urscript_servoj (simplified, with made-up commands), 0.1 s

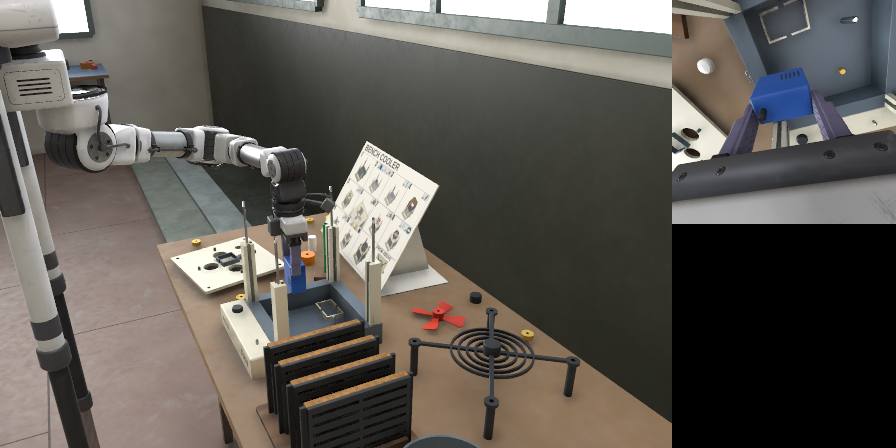R joints -38 76 91 122 102 97 -78, 613 -167 137, 0 1 -100, -9 -100 0, 59. Torso joints 685. Base. Camera 231 -1260 725, 38 84 -40, 91 -42 -2
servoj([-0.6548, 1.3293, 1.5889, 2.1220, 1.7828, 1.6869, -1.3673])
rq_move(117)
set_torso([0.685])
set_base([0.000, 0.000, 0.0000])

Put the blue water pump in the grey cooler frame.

servoj([-0.5828, 1.3249, 1.5826, 2.0036, 1.8009, 1.6670, -1.3834])
rq_move(144)
set_base([0.000, 0.000, 0.0001])
